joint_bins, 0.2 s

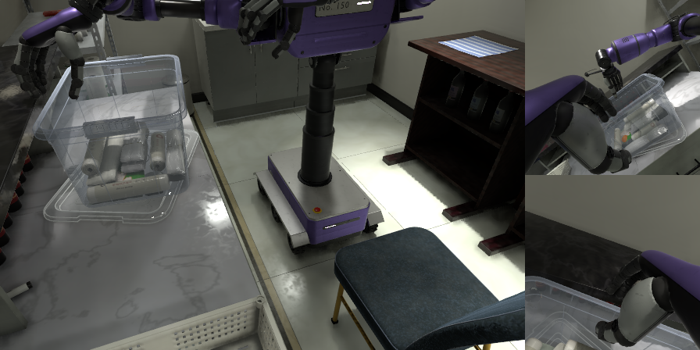R joints 89 116 -65 111 54 -92 93, 385 -1085 1156, 27 -18 -95, -16 -98 13, 77, tips 26 32 217, 37 131 219, 7 139 220, -22 132 213, -48 136 191. L joints 115 -4 -88 96 102 -22 8, 415 -451 1223, -6 -50 -87, 11 86 -50, 90, tips 27 -24 217, 37 -140 219, 7 -140 219, -22 -141 213, -48 -145 191. Torso joints 401. Camera 1513 -821 1565, -76 25 -60, 33 94 -3

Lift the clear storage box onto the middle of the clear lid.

132 122 142 124 129 113 118 111 128 128 128 128 128 128 128 122 128 128 128 128 128 128 128 128 128 128 128 128 128 128 137 128 128 128 128 128 128 128 128 128 128 128 128 128 128 128 129
